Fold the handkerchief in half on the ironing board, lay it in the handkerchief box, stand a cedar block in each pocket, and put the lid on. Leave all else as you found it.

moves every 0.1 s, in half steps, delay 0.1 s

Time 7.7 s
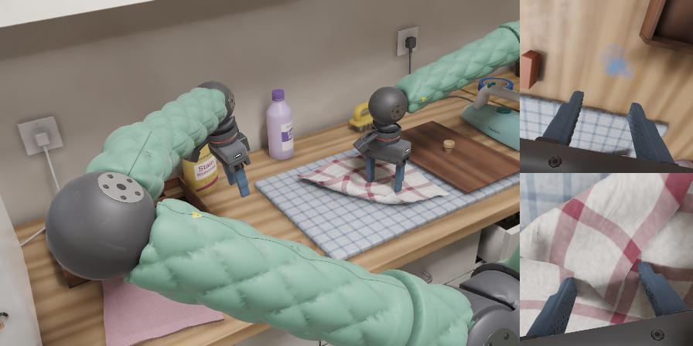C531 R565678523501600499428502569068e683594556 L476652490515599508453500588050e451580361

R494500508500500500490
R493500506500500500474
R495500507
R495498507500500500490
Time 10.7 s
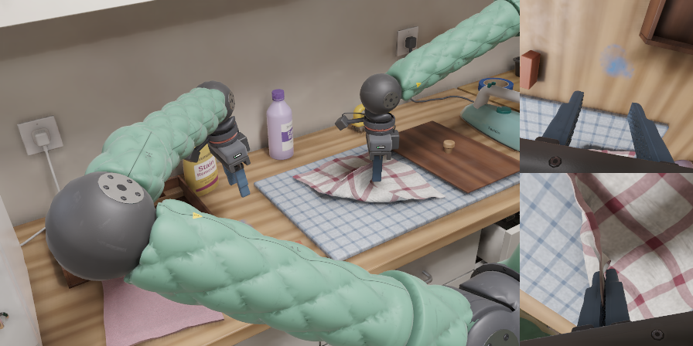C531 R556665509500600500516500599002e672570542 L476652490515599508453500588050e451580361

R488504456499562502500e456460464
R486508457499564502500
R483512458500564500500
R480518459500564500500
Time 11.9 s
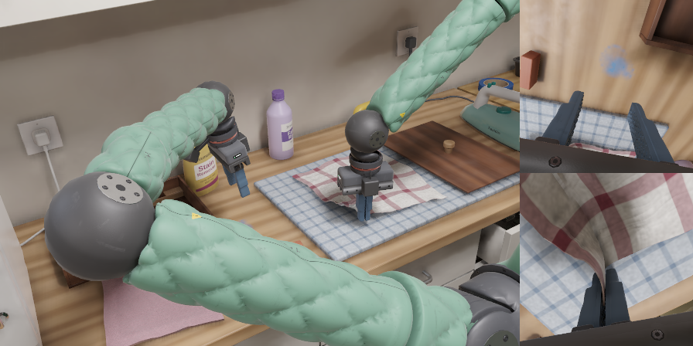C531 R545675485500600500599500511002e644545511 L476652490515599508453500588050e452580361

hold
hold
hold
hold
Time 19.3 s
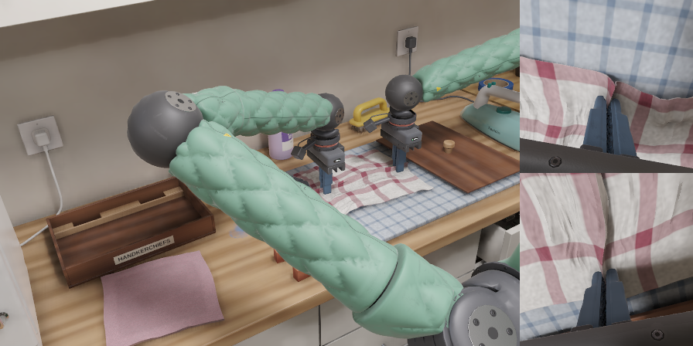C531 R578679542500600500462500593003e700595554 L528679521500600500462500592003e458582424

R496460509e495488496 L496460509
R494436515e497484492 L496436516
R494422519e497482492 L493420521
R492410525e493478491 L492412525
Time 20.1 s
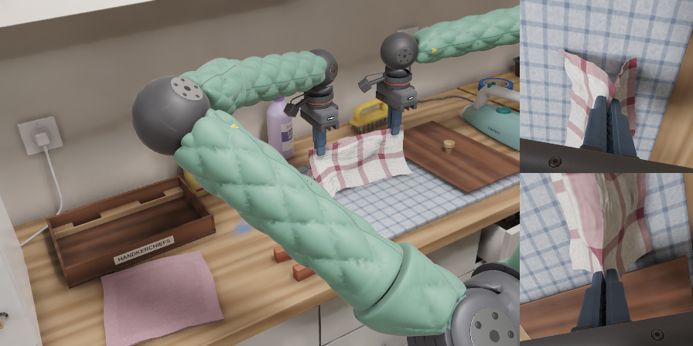C531 R575650551500600500462500593003e701585548 L524650530500600500462500592003e463574421

R503472488 L505474489
R511514468 L511514468
R517546455 L517546455
R518562451e504520510 L518562451
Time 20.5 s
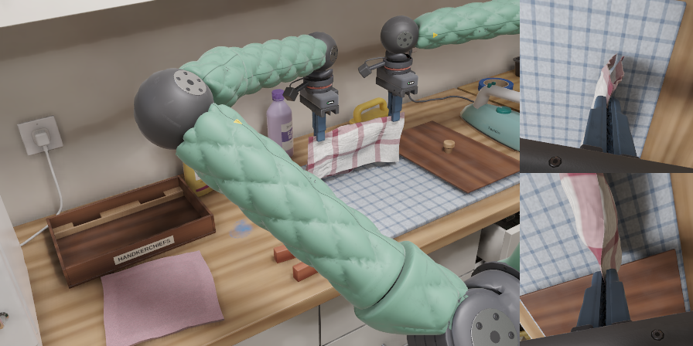C531 R576648547500600500462500593003e702585548 L526648526500600500462500592003e462574418

R520564452e504518510 L520562452
R520564452e502520512 L521562450
R520560452e499520513 L518560451
R519554449e495518511 L518556451
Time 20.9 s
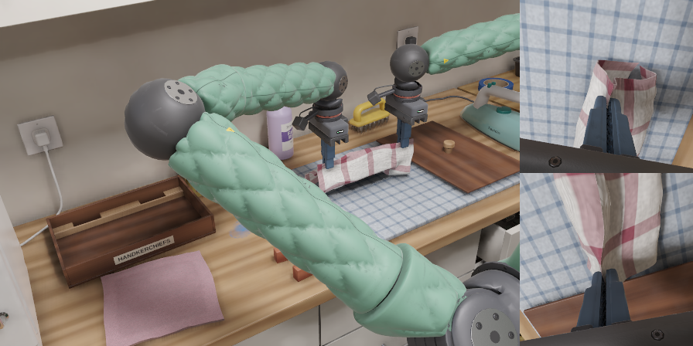C531 R580661538500600500462500593003e704587549 L529661518500600500462500592003e460576416

R520552448e498516510 L521552450
R521544450e496514509 L521542450
R519534454e499510508 L518534453
R514522461 L516524461
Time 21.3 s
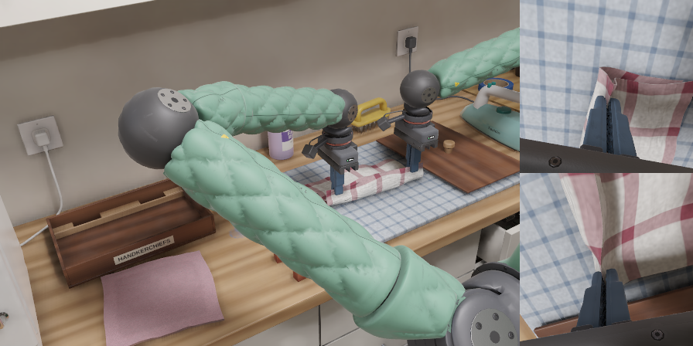C531 R584672528500600500462500593003e705590550 L534672507500600500462500593003e457578414

R514516467 L514518467
R508508482 L509506480
hold
hold
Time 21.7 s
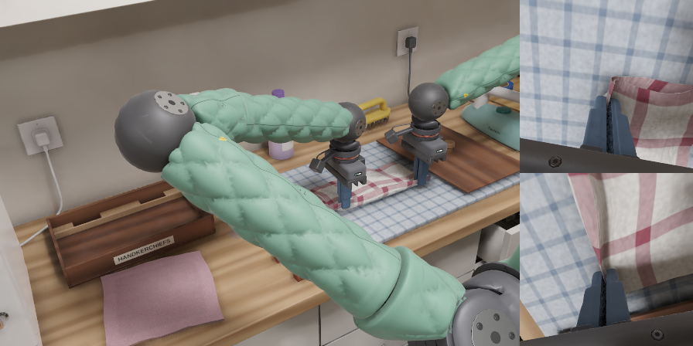C531 R586677521500600500462500593003e705590550 L536676501500600500462500592003e457578413

hold
R501496498500500500521 L499500497500500500521
R502494496 L499498497
R501494498
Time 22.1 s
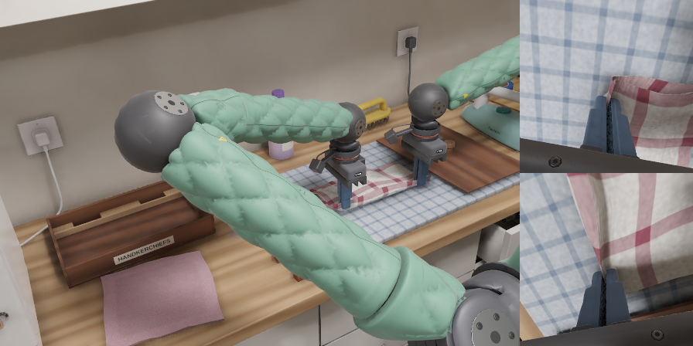C531 R586677521500600500462500593003e705590550 L536676501500600500462500592003e457578413

R501492498500500500523 L501494498500500500527
R502482494 L502482494e498504504
R504472491500500500508 L504470491500500500509e499502497
R505468489 L505468489e500498494
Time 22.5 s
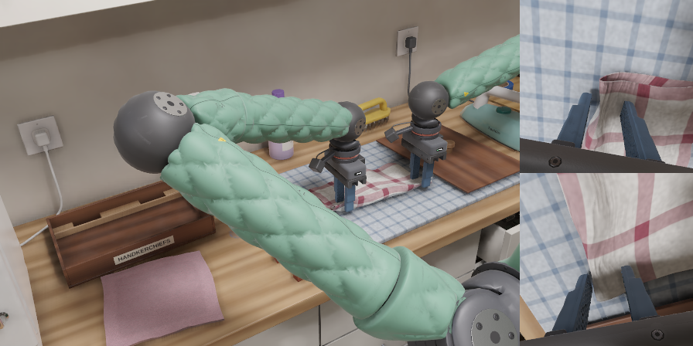C531 R586675521500600500462500593034e705590550 L536675500500600500462500592033e456578412

R505472489 L504470491e502498496
R502482494 L502482494
hold
hold
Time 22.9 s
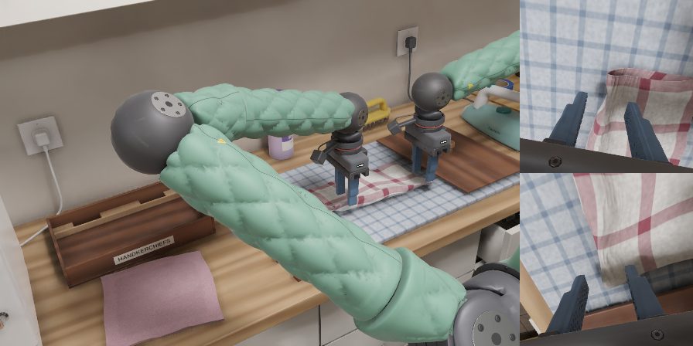C531 R587670519500600500462500593042e707588548 L537670499500600500462500592042e457577409

R501498498
R502498496
R502506494 L502506496
R503518493 L502518496
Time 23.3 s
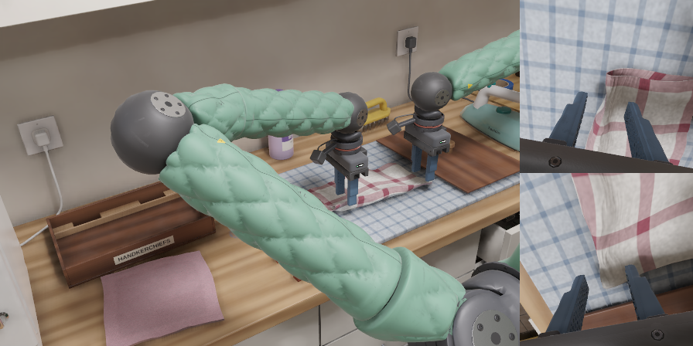C531 R587670519500600500462500593042e707588548 L537670499500600500462500592042e457577409

R504528491 L502528496
R502532490e487508510 L502532496
R501526492e483508508 L502526496
R502518496502500501490 L501516498500500500489
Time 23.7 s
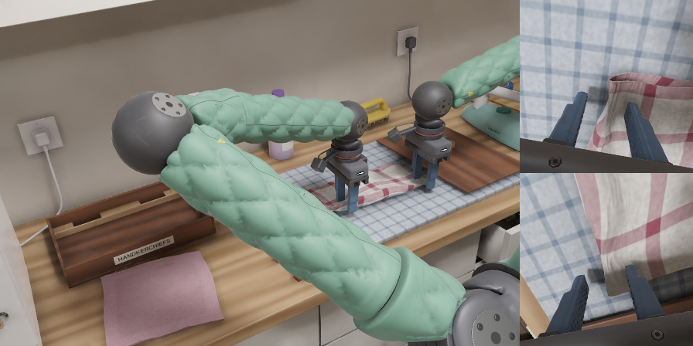C531 R588676518500600500462500593042e705589550 L537676498500600500462500592042e456578412

R499508502 L499506502
R497500507500500500479 L497500507502500501485
R496496509 L496498509
R496498509500500500490 L496498509500500500490
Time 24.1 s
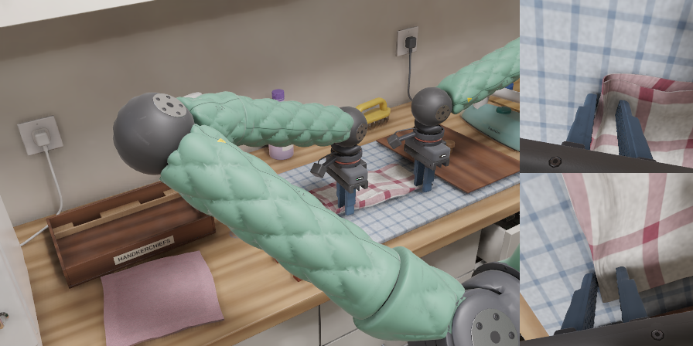C531 R587678519500600500462500593021e704590550 L537678500500600500462500592021e456579413

R496498509 L496498509
R498498510500500500494 L496498509500500500494
R495498511500500500494 L496500509500500500494
R496498509 L496500509
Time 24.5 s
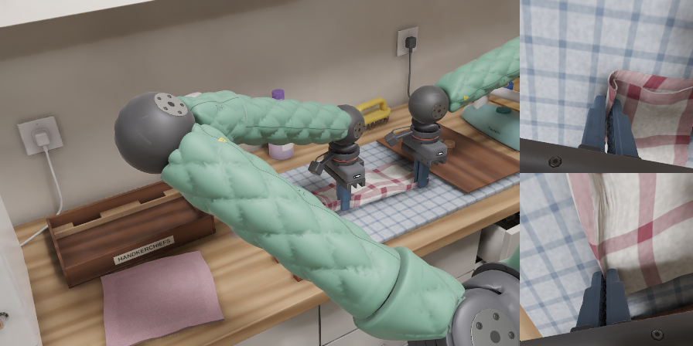C531 R586678521500600500462500593003e704591551 L536678502500600500462500592003e456579414

R498498506
hold
hold
hold
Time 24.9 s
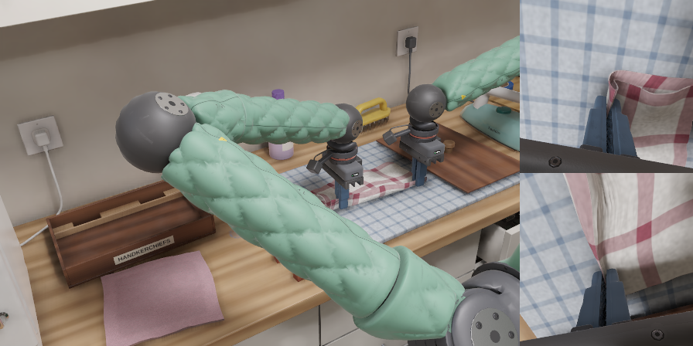C531 R586678523500600500462500593003e704591551 L535678503500600500462500592003e456579414

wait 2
R498484504 L498484504
R496466509e500492496 L496466509e501502503
R493440517e502484490 L494442515e503494499
R490422524e502482490 L491424520e506488496
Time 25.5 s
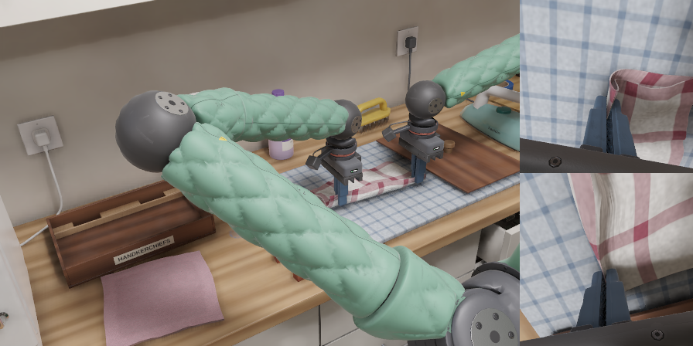C531 R585674524500600500462500593003e705589549 L534674505500600500462500593003e457578413

R486414529500498500500e498482490 L485410524e509484495
R479412530e489480491 L480410526499498502500e510486496
R469410532e477478493 L472410531
R464412535e467476495 L464412533500500500500
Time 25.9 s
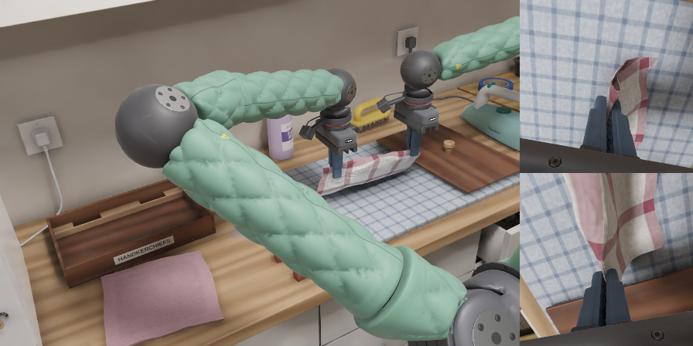C531 R581655531500600500461500592003e704583546 L531655511500600500461500592003e459574410

R463418530e463478495 L463420530
R465426526e462480497 L465426526
R473444519502502501500 L473444519
R482460512 L482460512502502501500
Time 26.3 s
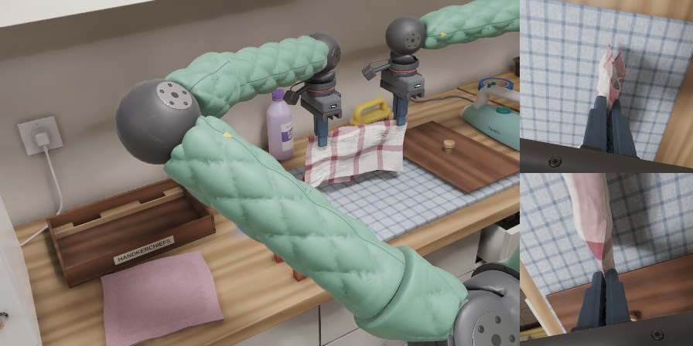C531 R574640537500600500461500592003e700579545 L524640517500600499461501592003e460572408

R493482506 L493480506
hold
hold
hold
